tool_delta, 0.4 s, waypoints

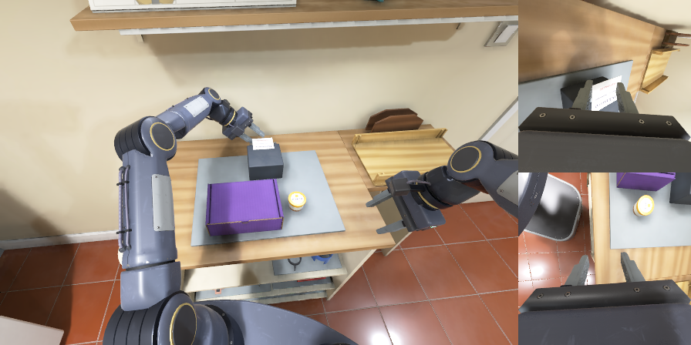R 274 470 276, -31 94 17, -16 -23 96, 53. L -9 565 667, 70 71 6, 71 -70 7, 39. Base. Camera 662, 0 75 66, 100 0 0

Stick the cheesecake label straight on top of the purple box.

R500501501500500500500 L500500500500500500461 B500500500
